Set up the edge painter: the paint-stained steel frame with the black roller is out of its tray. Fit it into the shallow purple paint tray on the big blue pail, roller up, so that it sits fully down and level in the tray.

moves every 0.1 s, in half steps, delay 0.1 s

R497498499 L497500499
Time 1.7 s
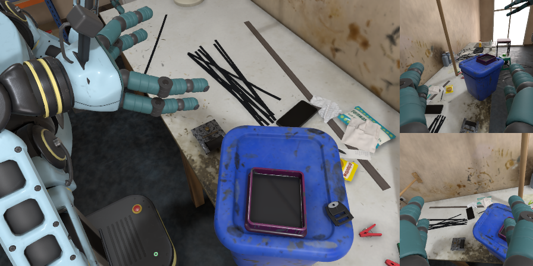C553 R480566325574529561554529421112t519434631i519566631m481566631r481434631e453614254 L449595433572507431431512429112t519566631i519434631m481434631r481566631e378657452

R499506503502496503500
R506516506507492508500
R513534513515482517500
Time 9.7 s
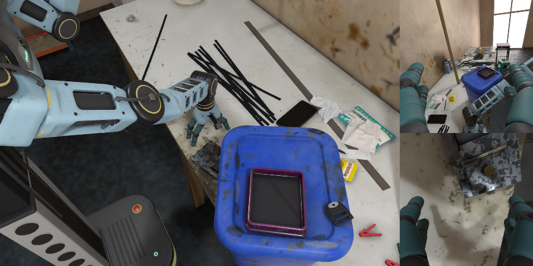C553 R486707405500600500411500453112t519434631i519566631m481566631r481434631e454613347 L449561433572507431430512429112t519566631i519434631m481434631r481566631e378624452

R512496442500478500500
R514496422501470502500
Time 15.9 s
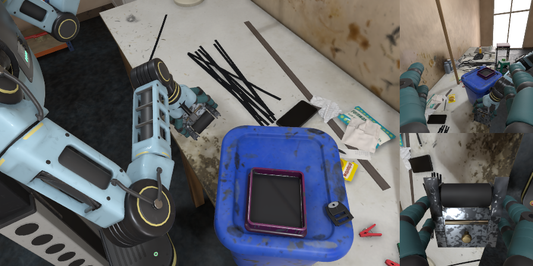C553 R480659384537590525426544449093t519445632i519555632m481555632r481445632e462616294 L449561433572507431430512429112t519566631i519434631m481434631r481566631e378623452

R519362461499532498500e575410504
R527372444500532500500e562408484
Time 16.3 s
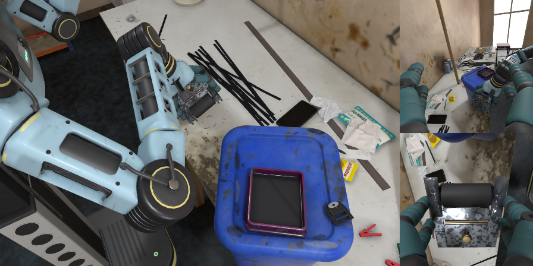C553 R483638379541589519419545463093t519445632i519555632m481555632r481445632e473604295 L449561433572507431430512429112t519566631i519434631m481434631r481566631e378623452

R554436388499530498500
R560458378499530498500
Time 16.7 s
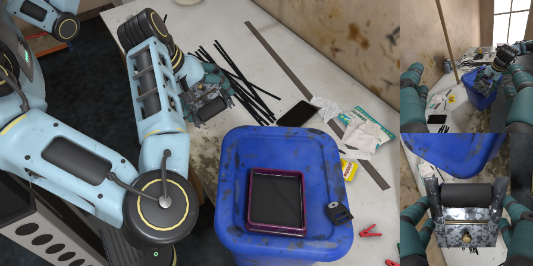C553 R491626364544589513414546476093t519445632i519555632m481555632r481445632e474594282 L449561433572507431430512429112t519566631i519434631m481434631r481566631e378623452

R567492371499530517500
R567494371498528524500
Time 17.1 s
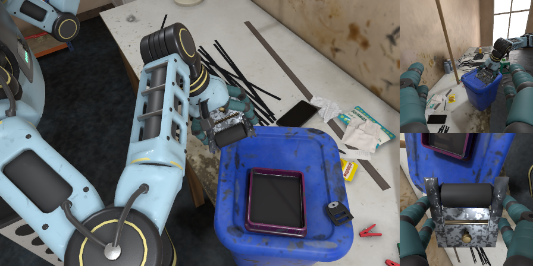C553 R502626344538592505408539490093t519445632i519555632m481555632r481445632e466583266 L449561433572507431430512429112t519566631i519434631m481434631r481566631e378623452

R572510378500526539500
R573516384500526539500
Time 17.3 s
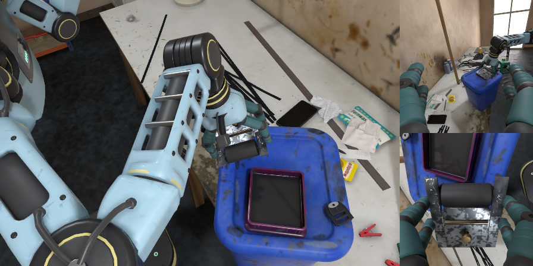C553 R507626334529596503404529496093t519445632i519555632m481555632r481445632e463578261 L449561433572507431430512429112t519566631i519434631m481434631r481566631e378623452

R568524396501524537500
R560530413501520532500
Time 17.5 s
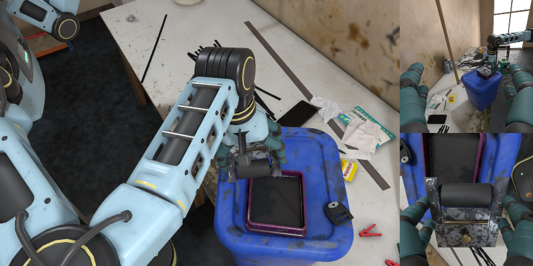C553 R513628325518598501402518503093t519445632i519555632m481555632r481445632e461575259 L449561433572507431430512429112t519566631i519434631m481434631r481566631e378623452

R547530435499516526500
R533526454500512519500
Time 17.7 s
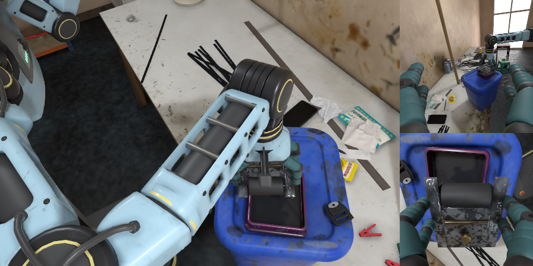C553 R518630317509600501401508509093t519445632i519555632m481555632r481445632e462576259 L449561433572507431430512429112t519566631i519434631m481434631r481566631e378623452

R520516474
hold
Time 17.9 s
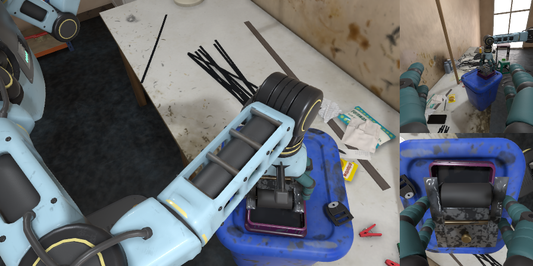C553 R521633313502600501401502513093t519445632i519555632m481555632r481445632e463577261 L449561433572507431430512429112t519566631i519434631m481434631r481566631e378623452

hold
hold
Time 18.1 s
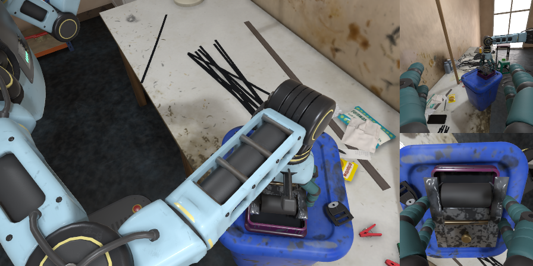C553 R522634311500600501401500514093t519445632i519555632m481555632r481445632e463578261 L449561433572507431430512429112t519566631i519434631m481434631r481566631e378623452

hold
hold
hold
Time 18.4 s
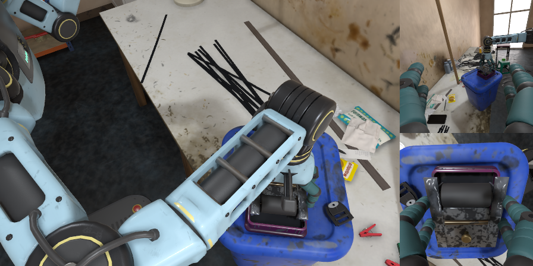C553 R523634311500600501401500514093t519445632i519555632m481555632r481445632e463578261 L449561433572507431430512429112t519566631i519434631m481434631r481566631e378623452

hold
R495494503
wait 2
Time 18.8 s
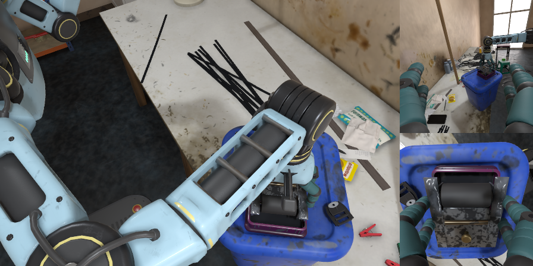C553 R522634311500600501401500514093t519445632i519555632m481555632r481445632e463578261 L449561433572507431430512429112t519566631i519434631m481434631r481566631e378623452

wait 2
R496496500
R496500498
R495504496
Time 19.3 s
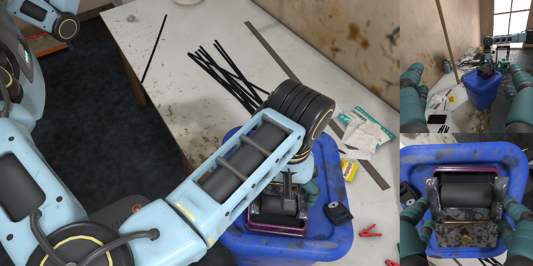C553 R522634311500600501401500514093t519445632i519555632m481555632r481445632e463578261 L449561433572507431430512429112t519566631i519434631m481434631r481566631e378623452

R496508498
R496510498
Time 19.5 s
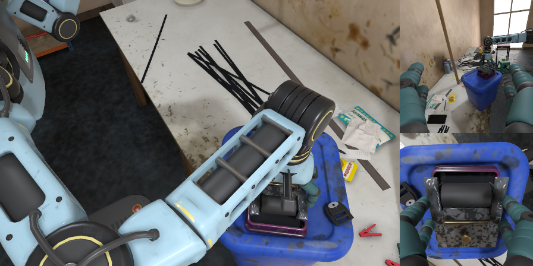C553 R522635311500600501401500514093t519445632i519555632m481555632r481445632e463578261 L449561433572507431430512429112t519566631i519434631m481434631r481566631e378623452

R497510499
R497510499
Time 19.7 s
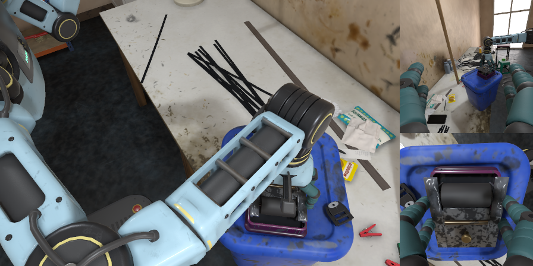C553 R522636311500600501401500514093t519445632i519555632m481555632r481445632e463578261 L449561433572507431430512429112t519566631i519434631m481434631r481566631e378623452

R497508502
R497508502
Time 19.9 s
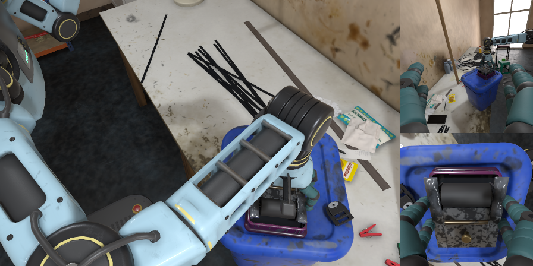C553 R522637311500600501401500514093t519445632i519555632m481555632r481445632e463579261 L449561433572507431430512429112t519566631i519434631m481434631r481566631e378623452

R497508502
R496510500
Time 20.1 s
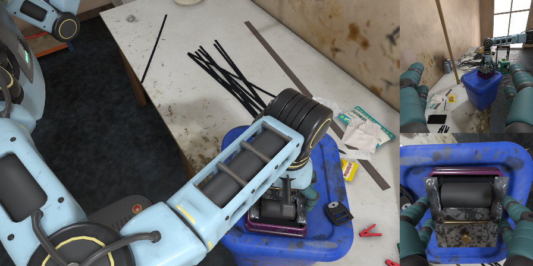C553 R522638311500600501401500514093t519445632i519555632m481555632r481445632e463579261 L449561433572507431430512429112t519566631i519434631m481434631r481566631e378623452

R496510500
R496508500
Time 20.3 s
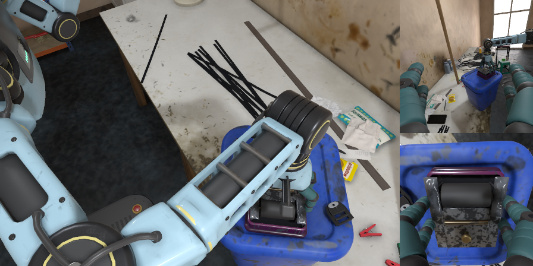C553 R522639311500600501401500514093t519445632i519555632m481555632r481445632e463579261 L449561433572507431430512429112t519566631i519434631m481434631r481566631e378623452

hold
hold
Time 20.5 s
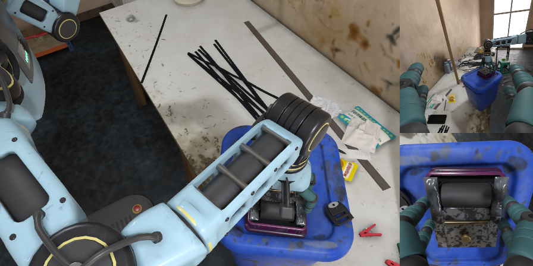C553 R522640311500600501401500514093t519445632i519555632m481555632r481445632e463579261 L449561433572507431430512429112t519566631i519434631m481434631r481566631e378623452

hold
hold
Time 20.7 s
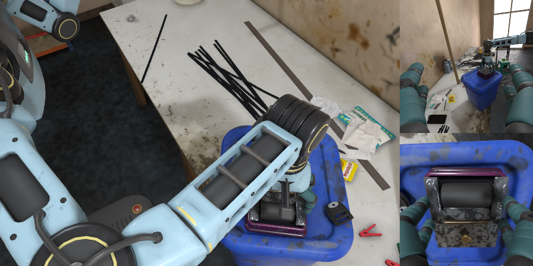C553 R522640311500600501401500514093t519445632i519555632m481555632r481445632e463580261 L449561433572507431430512429112t519566631i519434631m481434631r481566631e378623452

R497498499t500524501i500462499m500462499r500537499
Rt500508501i500487502m500487502r500513502
Rt500499500i500501500m500501500r500499500
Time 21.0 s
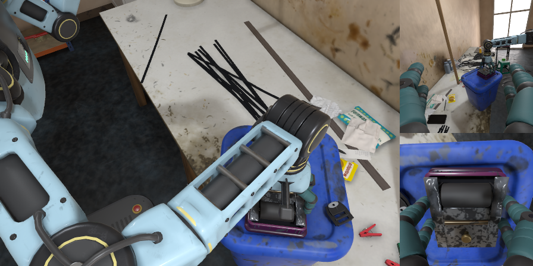C553 R522641311500600501401500514094t519445632i519555632m481555632r481445632e463580261 L449561433572507431430512429112t519566631i519434631m481434631r481566631e378623452

R497496502t500497500i500503500m500503500r500497500
Rt500495500i500504500m500505500r500495500
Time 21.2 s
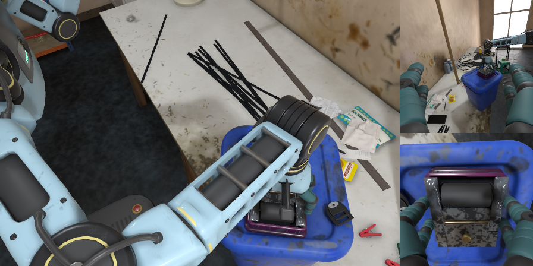C553 R522641310500600501401500514097t519444632i519557632m481557632r481443632e463580261 L449561433572507431430512429112t519566631i519434631m481434631r481566631e378623452

Rt500491500i500508500m500508500r500492500
Rm500507499r500493499
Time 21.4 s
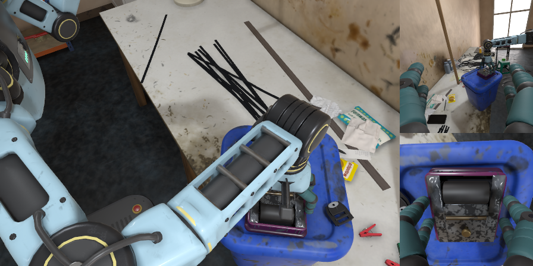C553 R522640311500600501401500514102t519441632i519559632m481559632r481441632e463580261 L449561433572507431430512429112t519566631i519434631m481434631r481566631e378623452

Ri500505499m500505499r500495499
Ri500502499
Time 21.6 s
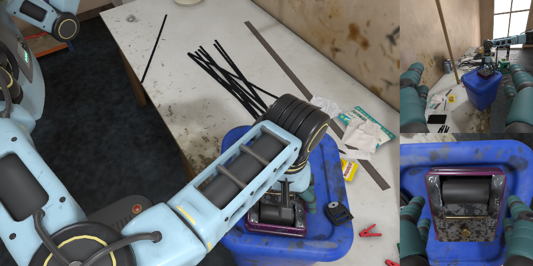C553 R522640311500600501401500514112t519435632i519564632m481564632r481436632e463580261 L449561433572507431430512429112t519566631i519434631m481434631r481566631e378623452

hold
hold
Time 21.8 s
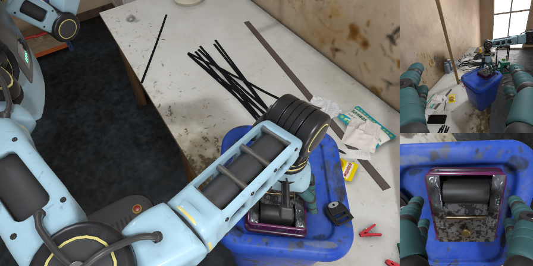C553 R522640311500600501401500514112t519434632i519565631m481565631r481435631e463580262 L449561433572507431430512429112t519566631i519434631m481434631r481566631e378623452

R496484500r500499500
R496468500
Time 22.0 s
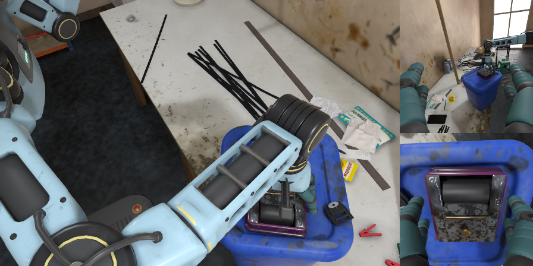C553 R522640311500600501401500514112t519434632i519565631m481565631r481435631e463580262 L449561433572507431430512429112t519566631i519434631m481434631r481566631e378623452

R496444500497500495500
R496428500497500488500
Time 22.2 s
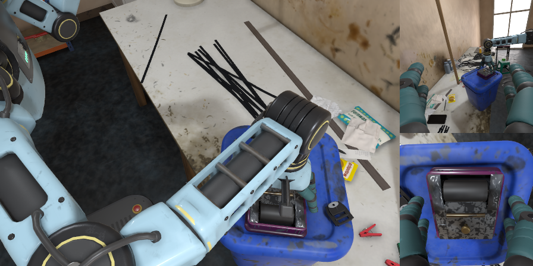C553 R522638311500600501401500514112t519434632i519566631m481565631r481434631e463579261 L449561433572507431430512429112t519566631i519434631m481434631r481566631e378623452

R489416502496500477500
R480412502495500468500
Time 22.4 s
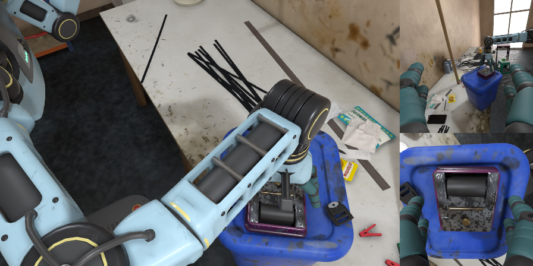C553 R522632311504600500401504514112t519434632i519566631m481565631r481434631e463578261 L449561433572507431430512429112t519566631i519434631m481434631r481566631e378623452

R470412504493500460500
R462416506493500457500
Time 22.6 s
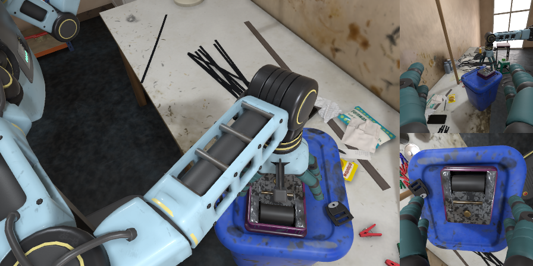C553 R521626311513599498402513514112t519434632i519566631m481565631r481434631e461574258 L449561433572507431430512429112t519566631i519434631m481434631r481566631e378623452

R457422507493500457500
R457430507494500459500
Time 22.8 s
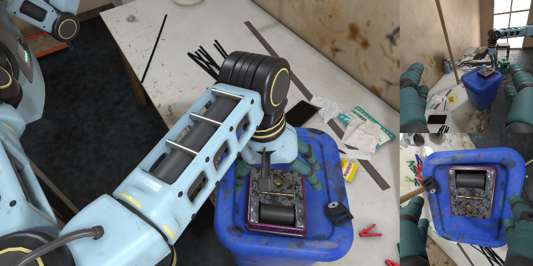C553 R519619311525597496404525514112t519434632i519566631m481565631r481434631e457569255 L449561433572507431430512429112t519566631i519434631m481434631r481566631e378623452

R465442507495500468500
R473458505497500476500
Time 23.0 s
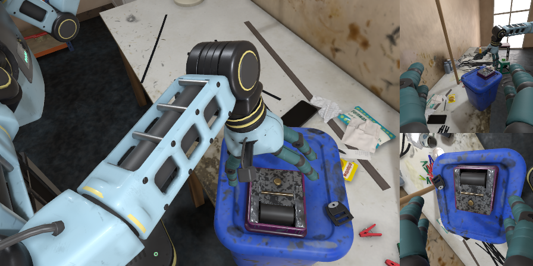C553 R516614312535593494408536513112t519434632i519566631m481565631r481434631e453564253 L449561433572507431430512429112t519566631i519434631m481434631r481566631e378623452

R481474504
R489486502499500494500
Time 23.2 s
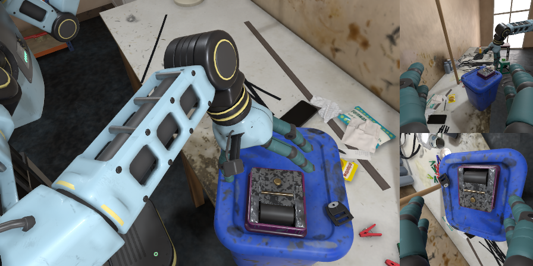C553 R514610312541591493410542513112t519434632i519566631m481565631r481434631e451560251 L449561433572507431430512429112t519566631i519434631m481434631r481566631e378623452

hold
R497498499499500498500
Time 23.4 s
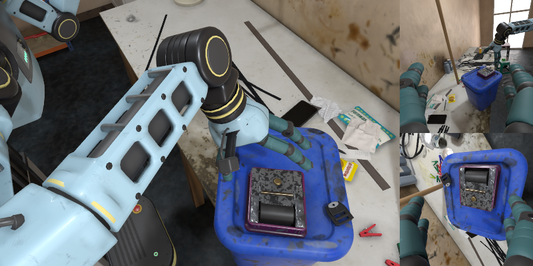C553 R514609312543590493411543513112t519434632i519566631m481565631r481434631e450559251 L449561433572507431430512429112t519566631i519434631m481434631r481566631e378623452

R497498499
hold
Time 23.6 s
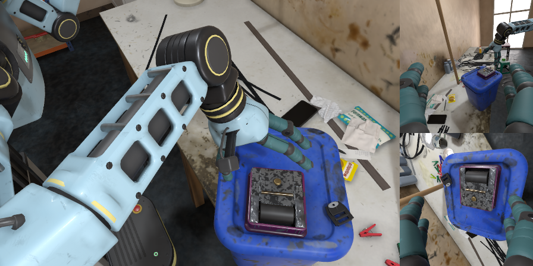C553 R514609312543590493411544513112t519434632i519566631m481565631r481434631e450559251 L449561433572507431430512429112t519566631i519434631m481434631r481566631e378623452

hold
hold
